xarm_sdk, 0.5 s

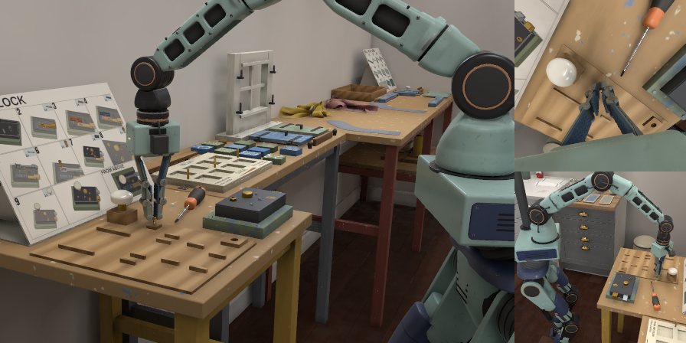R 613 -185 37, 1 0 -100, -88 -47 0, 7. Base. Camera 410 1008 429, -1 -97 -25, -100 0 4
arm.set_servo_cartesian([612.9, -185.2, 37.2, -179.8, -0.3, -62.0])
arm.set_gripper_position(46)
base.move(0.0, 0.0, 0.0)

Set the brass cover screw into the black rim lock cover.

arm.set_servo_cartesian([565.5, -207.7, 97.4, -180.0, -0.1, -68.9])
arm.set_gripper_position(0)
